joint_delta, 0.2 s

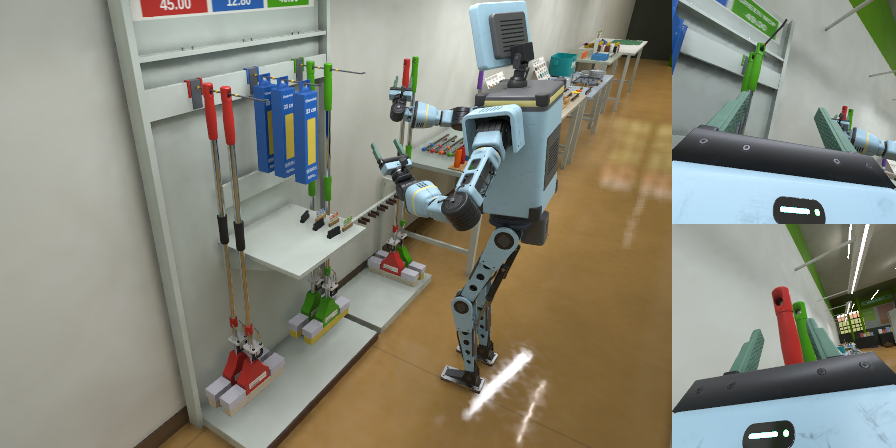R joints 73 18 -54 52 -73 -92 -99, 646 -384 481, 24 -76 60, -95 -30 0, 60. L joints -8 63 -13 126 -118 -44 -11, 391 297 376, 70 -39 60, -50 -87 1, 92. Torso joints 518. Base. Camera -410 1893 961, 48 -75 -46, -84 -54 0

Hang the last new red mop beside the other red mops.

R502502501497501504503500 B500500500
